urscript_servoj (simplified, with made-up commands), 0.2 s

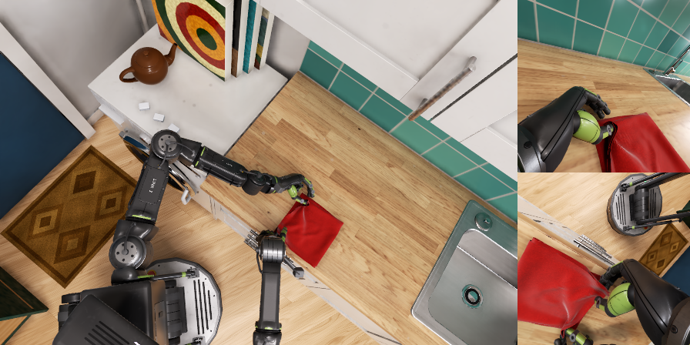R joints 98 -16 -93 62 -87 72 39, 489 240 946, 57 57 -59, -50 -33 -80, 17, tips 15 31 124, 23 63 125, 7 63 125, -10 40 66, -22 40 59. L joints 94 73 -109 102 27 -26 137, 602 351 938, 58 -60 -55, -73 -69 -1, 18, tips 15 -30 124, 24 -63 125, 6 -63 126, -10 -41 64, -22 -40 58. Torso joints 353. Camera 279 129 2083, 14 28 -95, 98 -14 10
right: servoj([1.7104, -0.2869, -1.6304, 1.0765, -1.5134, 1.2558, 0.6786])
right: rq_move(209)
right: set_thumb([0.015, 0.031, 0.124])
right: set_index([0.023, 0.063, 0.125])
right: set_middle([0.007, 0.063, 0.125])
right: set_ring([-0.010, 0.040, 0.066])
right: set_little([-0.022, 0.040, 0.059])
left: servoj([1.6382, 1.2804, -1.8985, 1.7817, 0.4759, -0.4453, 2.3927])
left: rq_move(208)
left: set_thumb([0.015, -0.030, 0.124])
left: set_index([0.024, -0.063, 0.125])
left: set_middle([0.006, -0.063, 0.126])
left: set_ring([-0.010, -0.041, 0.064])
left: set_little([-0.022, -0.040, 0.058])
set_torso([0.353])

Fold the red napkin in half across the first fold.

right: servoj([1.7192, -0.2486, -1.6333, 1.1582, -1.5200, 1.2514, 0.7241])
right: set_ring([-0.010, 0.040, 0.065])
left: servoj([1.6514, 1.3077, -1.9053, 1.7950, 0.4995, -0.4362, 2.3626])
left: rq_move(209)
left: set_index([0.023, -0.064, 0.125])
left: set_ring([-0.010, -0.041, 0.065])
left: set_little([-0.021, -0.040, 0.058])
